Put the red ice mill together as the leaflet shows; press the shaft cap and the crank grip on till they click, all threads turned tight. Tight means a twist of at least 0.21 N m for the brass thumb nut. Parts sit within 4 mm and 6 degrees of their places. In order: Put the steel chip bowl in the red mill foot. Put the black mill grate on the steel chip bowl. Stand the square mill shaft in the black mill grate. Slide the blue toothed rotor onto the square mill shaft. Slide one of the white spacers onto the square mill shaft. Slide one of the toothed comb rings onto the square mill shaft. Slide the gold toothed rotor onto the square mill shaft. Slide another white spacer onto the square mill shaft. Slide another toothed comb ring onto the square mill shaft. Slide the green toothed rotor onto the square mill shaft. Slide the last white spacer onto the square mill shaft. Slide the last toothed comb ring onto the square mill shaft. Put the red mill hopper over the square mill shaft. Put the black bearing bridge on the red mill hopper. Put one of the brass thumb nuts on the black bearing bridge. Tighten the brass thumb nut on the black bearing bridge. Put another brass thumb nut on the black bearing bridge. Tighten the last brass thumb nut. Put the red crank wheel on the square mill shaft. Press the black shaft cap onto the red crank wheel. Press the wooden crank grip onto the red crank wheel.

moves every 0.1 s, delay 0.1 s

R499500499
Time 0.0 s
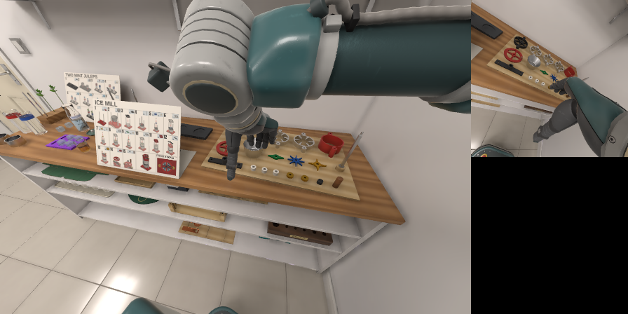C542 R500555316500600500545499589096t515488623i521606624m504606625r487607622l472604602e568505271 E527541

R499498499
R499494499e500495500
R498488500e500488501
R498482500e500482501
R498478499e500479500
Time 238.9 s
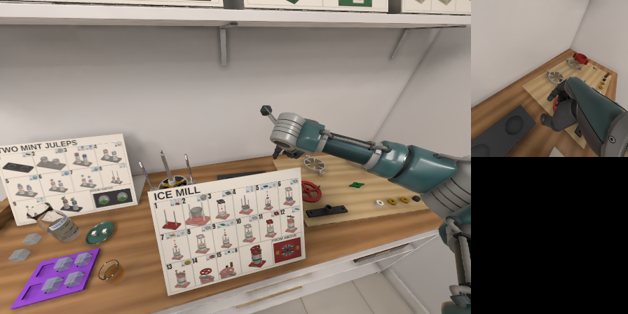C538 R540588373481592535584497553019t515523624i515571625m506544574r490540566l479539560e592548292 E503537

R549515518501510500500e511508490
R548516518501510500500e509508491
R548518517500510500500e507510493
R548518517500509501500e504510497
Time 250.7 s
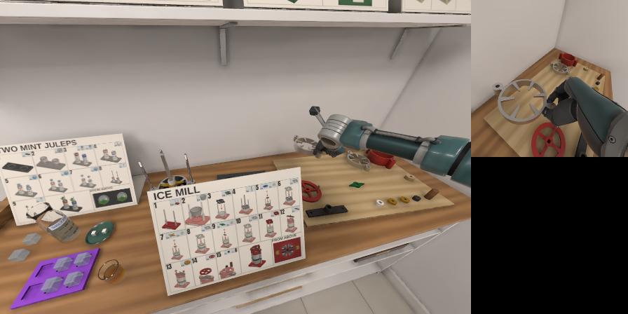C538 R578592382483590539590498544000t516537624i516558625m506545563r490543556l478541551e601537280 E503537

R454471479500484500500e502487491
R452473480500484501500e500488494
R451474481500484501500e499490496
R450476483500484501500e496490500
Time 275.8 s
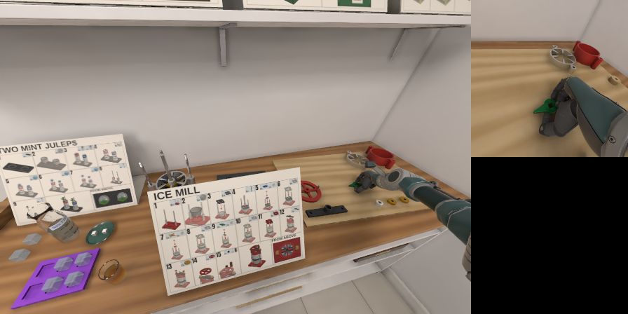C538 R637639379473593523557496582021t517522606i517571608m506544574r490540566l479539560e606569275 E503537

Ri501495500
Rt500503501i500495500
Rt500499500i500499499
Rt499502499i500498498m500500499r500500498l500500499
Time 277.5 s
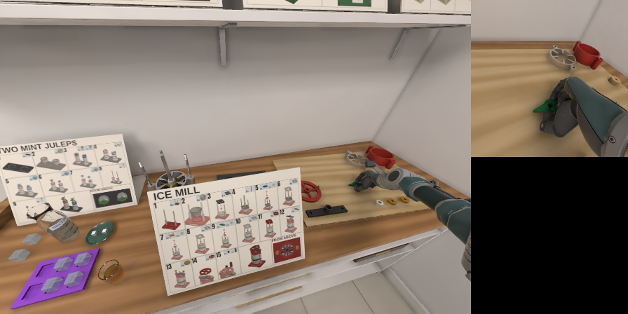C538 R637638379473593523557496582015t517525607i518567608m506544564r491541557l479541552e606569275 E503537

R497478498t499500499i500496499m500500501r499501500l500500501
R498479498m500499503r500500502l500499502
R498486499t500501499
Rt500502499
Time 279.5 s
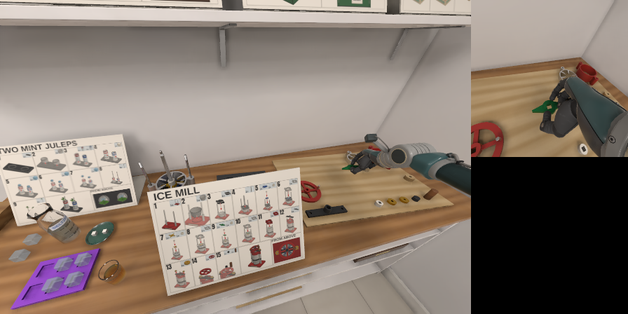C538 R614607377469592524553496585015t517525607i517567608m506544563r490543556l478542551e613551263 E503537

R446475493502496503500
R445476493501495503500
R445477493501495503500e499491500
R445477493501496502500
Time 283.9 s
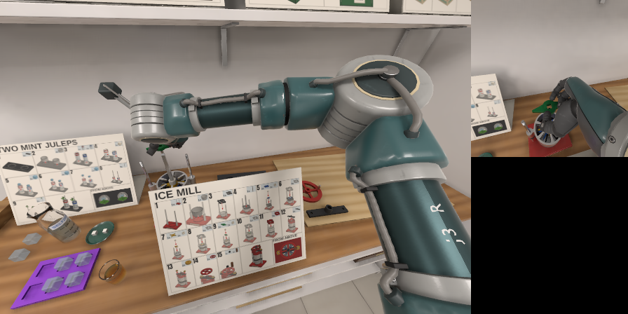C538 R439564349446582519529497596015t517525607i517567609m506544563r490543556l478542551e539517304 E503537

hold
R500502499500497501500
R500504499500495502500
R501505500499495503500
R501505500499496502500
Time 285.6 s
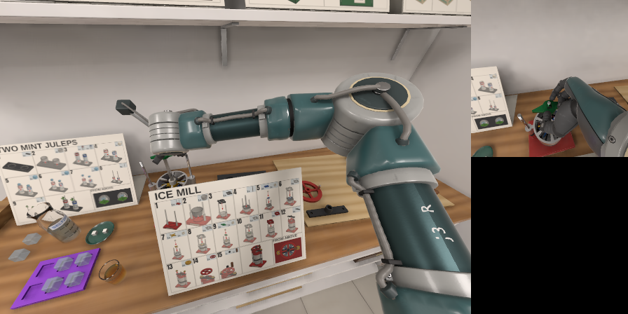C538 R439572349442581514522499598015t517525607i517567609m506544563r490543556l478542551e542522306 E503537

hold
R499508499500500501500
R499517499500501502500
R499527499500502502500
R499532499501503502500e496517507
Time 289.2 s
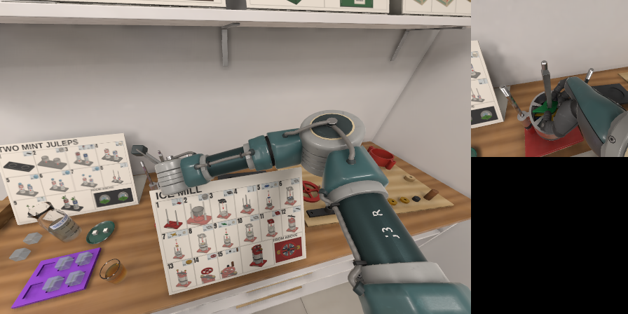C538 R438597349444581517527498596015t517526606i517567609m506544563r490543556l478542551e538538312 E503537

R505502503
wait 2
Rt500501500i500497499
R505503502t501500500i500499500
Rt500499500i500501500
Rt500498500i500502500
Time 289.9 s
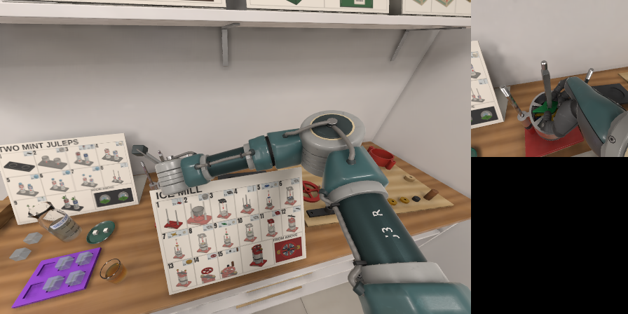C538 R438597350444581518527498596015t517526607i517567609m506544563r490543556l478542551e538538313 E503537

Rt499497500i500503500
Rt499496500i500503500
Ri500504499m500500503r500498503l500498502
Rt500498500m500499505r500497504l500499503
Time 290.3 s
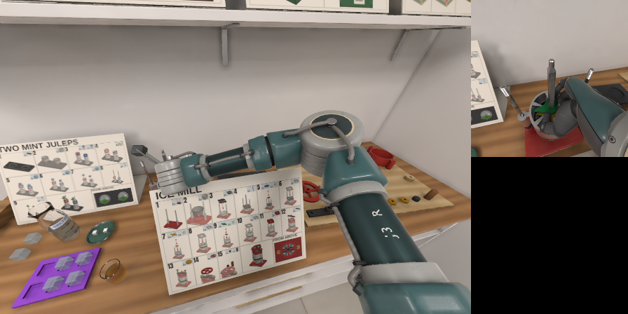C538 R438597349444581517527498596020t516523606i517570609m506544563r490543556l478542551e538538313 E503537

Rm500499510r500498506l501498505
Rm500500509l500499503
R503501502500500502500m500502508r500500503
R501500500499500497500m500501507r500500503l500500502
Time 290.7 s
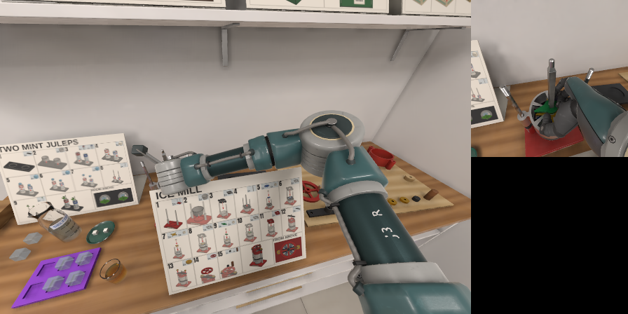C538 R438598349444581517527499596022t516521606i517573608m506543572r490540562l479540556e538538313 E503537

R499497499499500493500r500500504
R499492499498500492500m500500502r500500504
R499487499498499492500m500499497r499500504l500500501e494495499
R499482499498499492500m500499495l500500501e497500500
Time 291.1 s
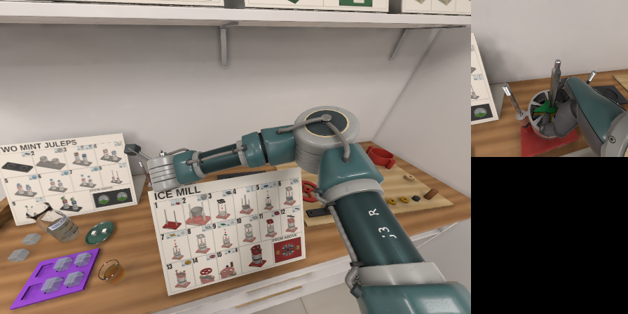C538 R438597349451586516528498596023t516521606i517573608m506544579r490540566l478540558e533535311 E503537

R500478499498499494500e499507502
R500471499r500501500e502500500
R500465498r500500499l501499501
R499458497500500500500r501500498
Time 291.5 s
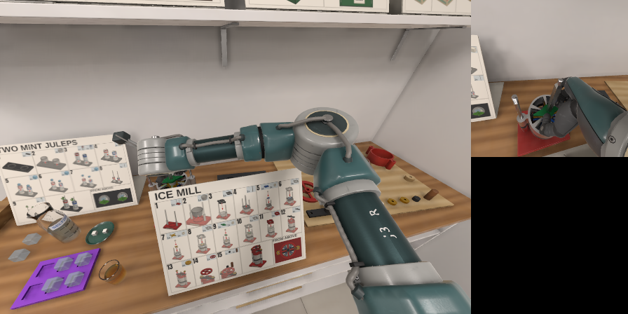C538 R438589348458590514527498596022t516521606i517573608m506543574r489540568l478540559e533536311 E503537

R499453498
R499451499e500477492
R499461498r500500499
R499480498
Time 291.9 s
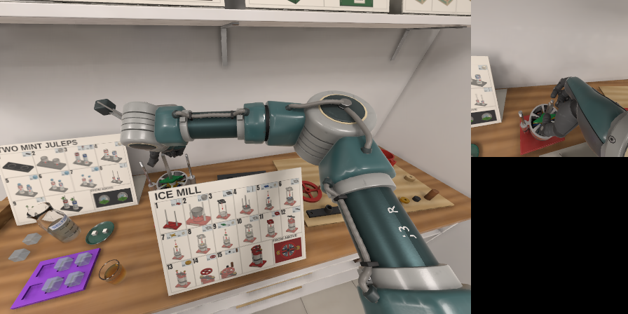C538 R438570348458590514527498596022t516521606i517573608m506543574r490540567l479539560e533528309 E503537

R500496499
hold
R500500499
R499498498
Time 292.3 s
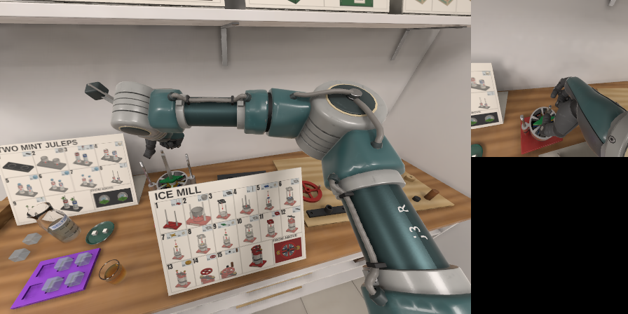C538 R438565348458590514527498596022t516521606i517573608m506543574r490540566l479539560e533525308 E503537

R499494498
R499493499
hold
hold
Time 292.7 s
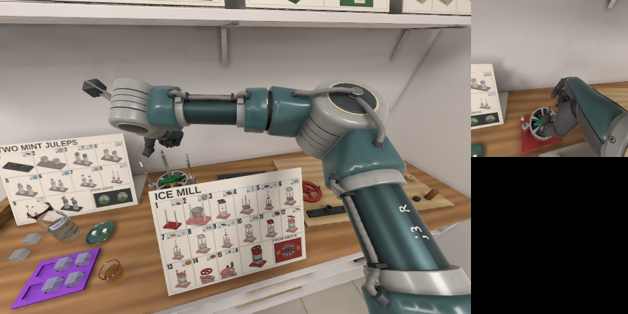C538 R438563348458590514527498596022t516521606i517573608m506543574r490540566l479539560e533524307 E503537

hold
Rt500500501i499501502
Rt501495508i498507510
Rt503484516i498519516
Rt500474515i499525513
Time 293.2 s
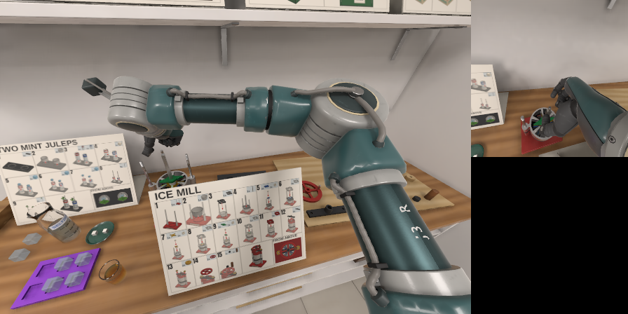C538 R438563348458590514527498596028t517518612i515579615m506543574r490540566l479539560e533524307 E503537

Rt499475508i501519505
Rt498484501i501510500
Rt498493500i500506499
Rt499496499
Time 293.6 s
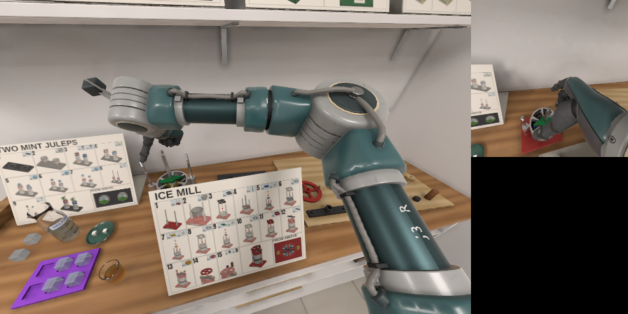C538 R438563348458590514527498596068t516491624i515603624m506543574r490540566l479539560e533524307 E503537

hold
hold
R508492496t499509502i500495502
R517485494t499514502i500489502
R528478492t500514501i500489501
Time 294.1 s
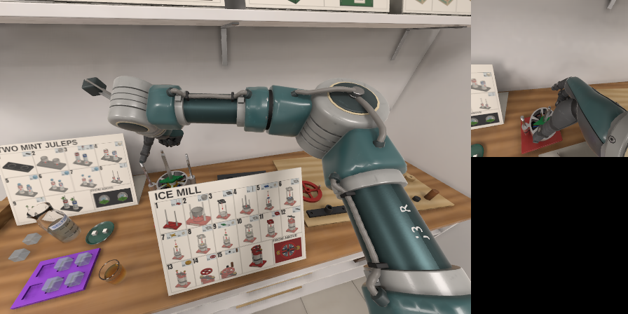C538 R439562347458590513527498596070t515489623i515605624m506543574r490540566l479539560e534524307 E503537

R536476491t500509500i500488500e534489493
R544477493i500489500e542490491
R549480495500500499500i500488500e546494489
R553486498t500501498i500488500e548500488
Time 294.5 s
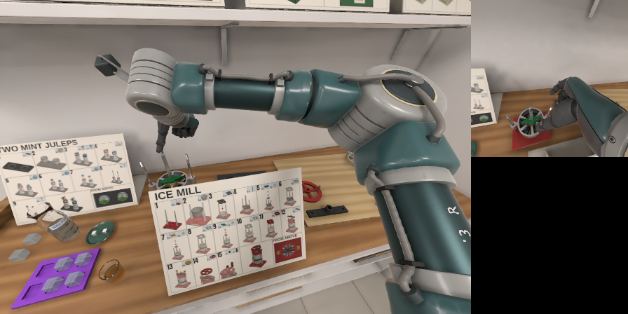C538 R453553345458590514528498596046t515505626i515589625m506543574r490540566l479539560e548520305 E503537

R555491500500501499500t500507500i500488500e549503486
R556494501500501499500t500511500i500489500
R555495501t500511500i500495500
R555497501500501499500t500510500i500497500
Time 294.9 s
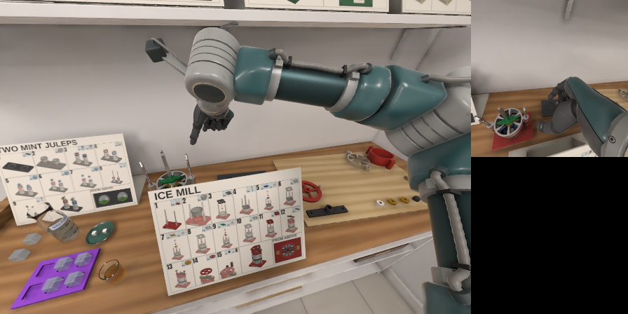C538 R475549345459590514529498596033t515510625i515574626m506543574r490540566l479539560e568520299 E503537

R555499502t500509500e545513477
R556502501499501498500t500501499i500494499l500500499e544513474
R556503501t500501500i500499500l500501500e542516472
R555506501500501499500t500501500i500499500l500501500e539519471
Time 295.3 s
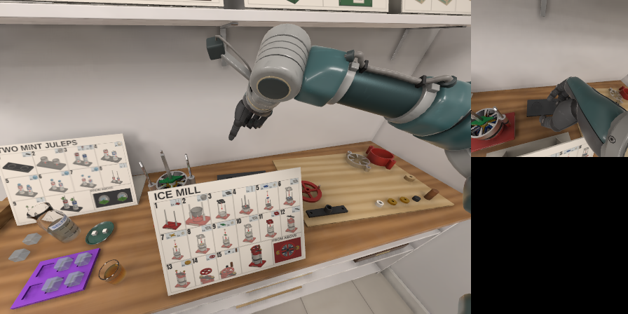C538 R498549346460590515530498596021t515521624i515570625m506543574r490540566l479539560e587526290 E503537

R555509502t500507499i500496499m500500499r500500499l500500499e537521469
R555511501500501499500t500502500i500501500m500501500r499500500l500499500e534522468
R555512501t500501500e531522466
R554514501500501499500m500500501r500500501l500500501e527521466
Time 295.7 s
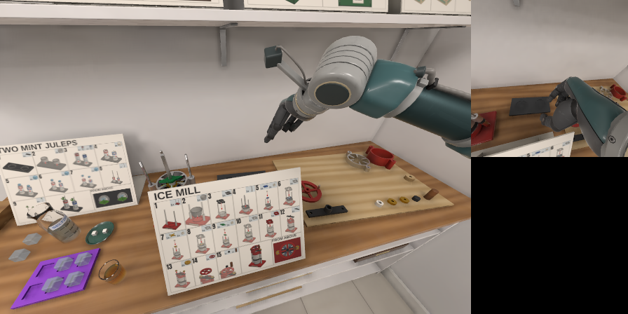C538 R521552347461591515531498595016t515524624i515567625m506543573r490540565l479539559e602534278 E503537

R553515501500501499500e525521465
R553516501500501499500e521520466
R553517501500501499500e518518466
R553518501
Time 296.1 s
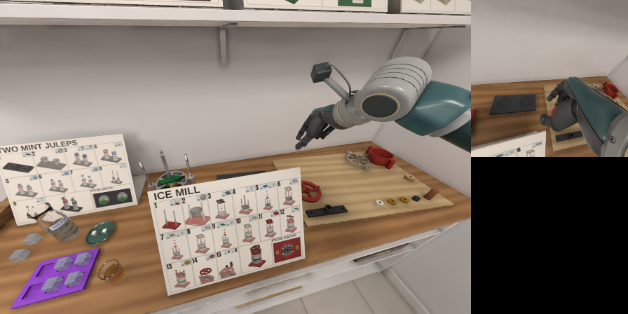C538 R544558348462591515531498595019t515523624i515570625m506543574r490540566l478539560e612542264 E503537

R553519501500501499500
R553520501500501499500
R552520501
R551521501500501499500
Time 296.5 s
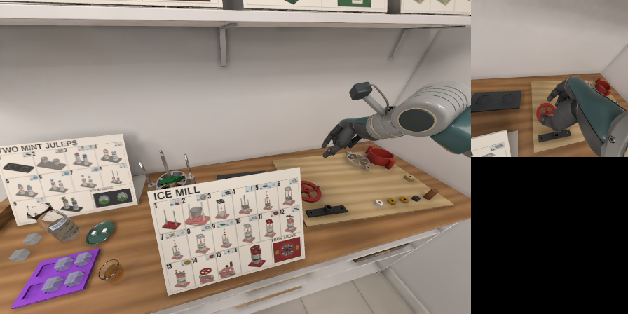C538 R566566349463591515532498595019t515523624i515570625m506543574r490540566l478539560e618549251 E503537

R551523501
R550525501501501499500
R550526501501501499500
R549527501500501499500
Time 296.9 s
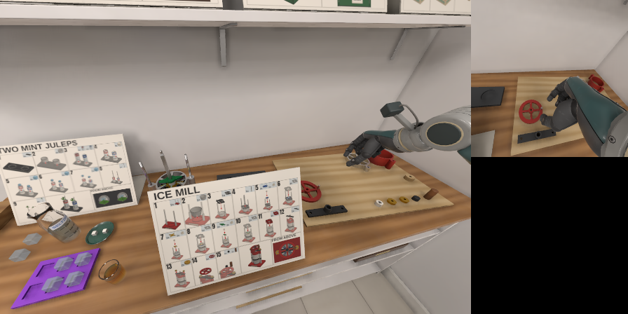C538 R587576350463592516533497594019t515523624i515570625m506543574r490540566l478539560e620554242 E503537

R547529501500501499500
R546530501
R546531500500501499500
R545533500500502499500
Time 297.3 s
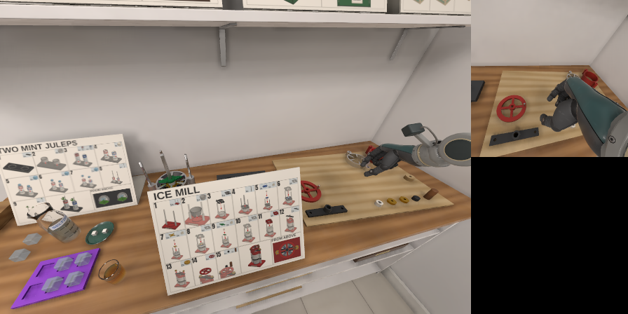C538 R608588351464592516534497594019t515523624i515570625m506543574r490540566l478539560e620556238 E503537

R544534501
R544534501
R543534501
R541535500501501499500
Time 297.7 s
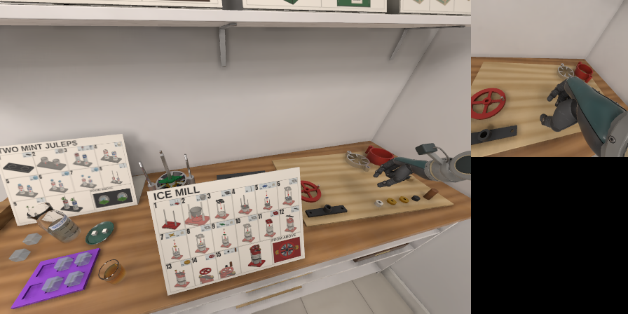C538 R627602352465592516535497593019t515523624i515570625m506543574r490540566l478539560e620558240 E503537

R537535500
R528535500e497505521
R516535500
R507529499
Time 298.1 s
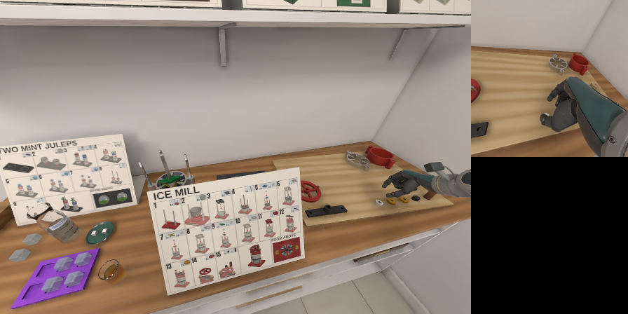C538 R642618352465592516536497593019t515523624i515570625m506543574r490540566l478539560e618560247 E503537

R501525497
R499513499
R498504499
hold
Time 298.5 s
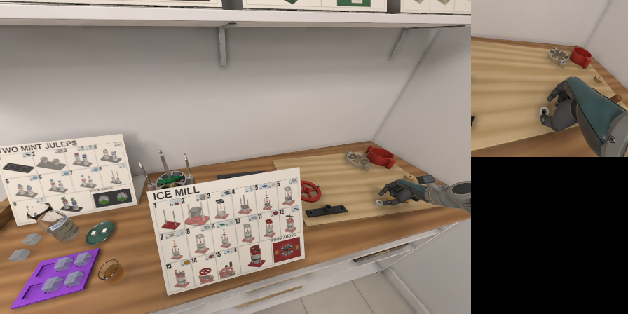C538 R645628352466593517536496593019t515523624i515570625m506543574r490540566l478539560e618563250 E503537

hold
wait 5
R497497499
hold
hold
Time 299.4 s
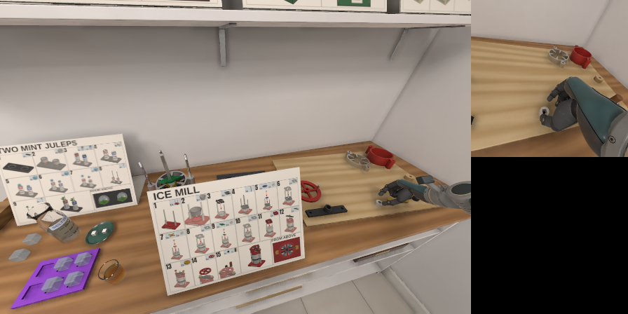C538 R644627352466593517536496593019t515523624i515570625m506543574r490540566l478539560e618563250 E503537

hold
R498506499
R498513498500501499500
R498515498
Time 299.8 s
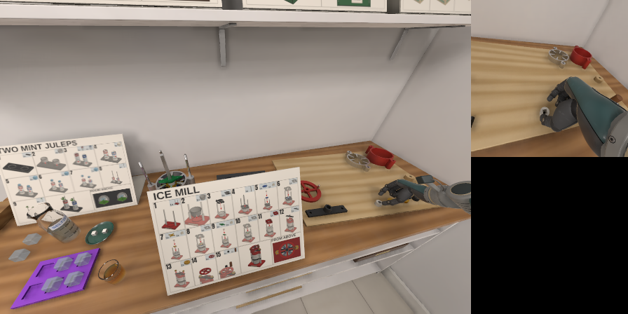C538 R644628352466593517536496593019t515523624i515570625m506543574r490540566l478539560e618563250 E503537

R498512498
R498507499
hold
hold
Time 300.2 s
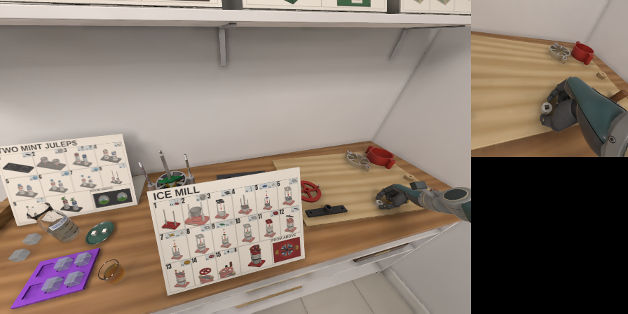C538 R644634352467593517537496593019t515523624i515570625m506543574r490540566l478539560e617565251 E503537

Rt500503500i499498500
Rt500505500i499495500
Rt500505500i500495500
Rt500504500i500495500
Rt500504500i501495500
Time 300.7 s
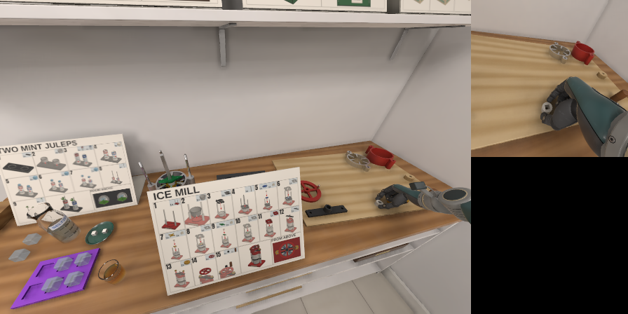C538 R644634352467593517537496593013t515527624i515567625m506543574r490540566l478539560e617565251 E503537

Rt500504500i500495500
Rt500501499i500498499
Rt501505498i501494498m500500499r500500499l501500499
Rt501510497i502490497m500500497r500500497l501500497
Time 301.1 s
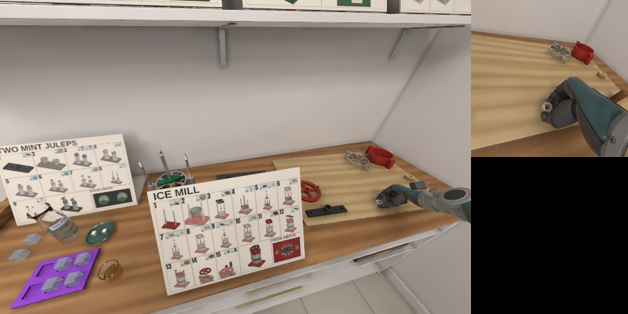C538 R644634352467593517537496593010t515529625i515564626m506543574r490540566l478539560e617565251 E503537

Rt501511497i502489497
Ri501490497m500500497r500500497l501500497
R498499499t501511497m500500497r500500497l501500497
Rm500500497r500500497
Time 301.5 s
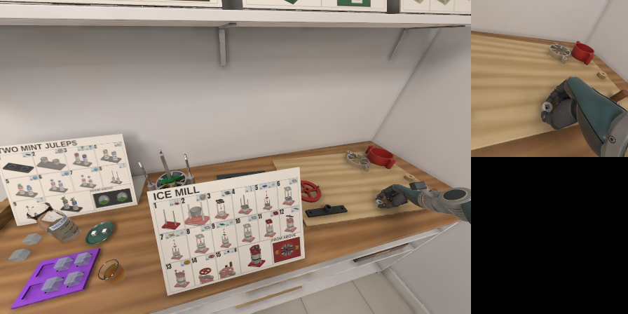C538 R644634352467593517537496593009t515529624i516563625m506543571r490540563l479539557e617565251 E503537

Rm500500497r500500497l500500498
Rm500500497r500500497l500500498
R499499499
R499500499m500500497r500501498l500501498
hold
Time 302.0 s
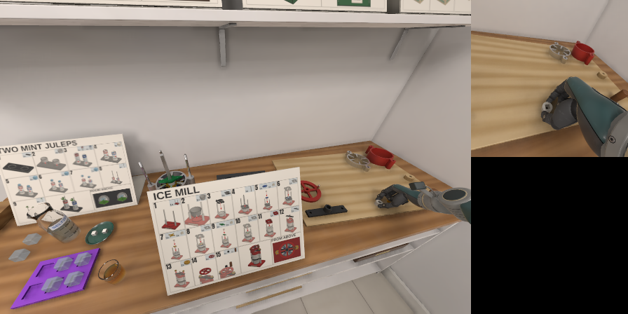C538 R644634352467593517537496593009t515529624i515563625m506544567r491539559l479539553e617565251 E503537

R498499499
R498497499m500501498r499501499l500501499
R498493499
R499486499
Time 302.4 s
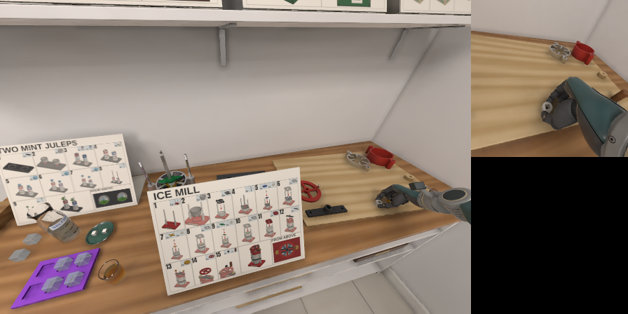C538 R644634352467593517537496593009t515530624i515563625m507544564r490541558l479540552e617565251 E503537

R499481499m500501499r500501499l500501499
R498480498
R498483499
R499489499r500502499
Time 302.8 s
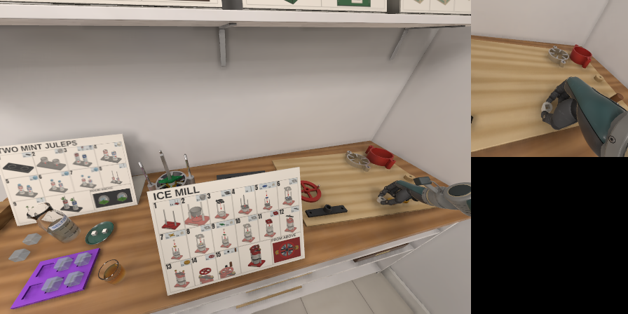C538 R644628352467593517537496593009t515530624i515563625m507545563r490542556l478542551e618563249 E503537

hold
hold
hold
hold
R497487499
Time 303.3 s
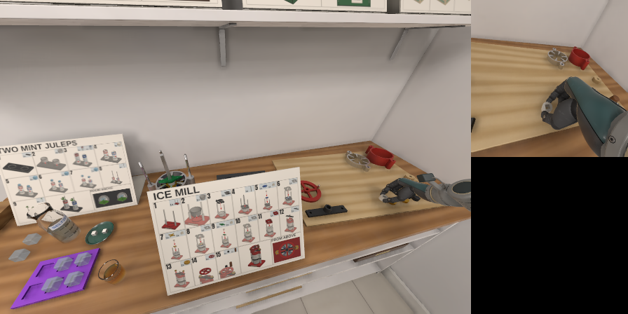C538 R644625352467593517537496593010t515530624i515563625m507545562r490543556l478542550e618562249 E503537

R495475499
R486463500500497500500
R474460501500494500500
R459465503500491500500
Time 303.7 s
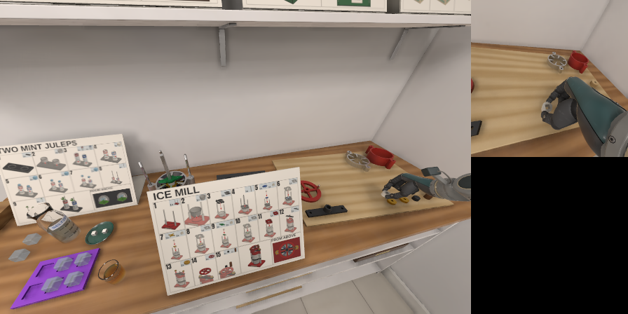C538 R642617352467593517536496593010t515530624i515563625m507545562r490543556l478542550e619560246 E503537

R449474503500490499500
R443479503500489500500
R442480504500488500500
R442481504500488500500
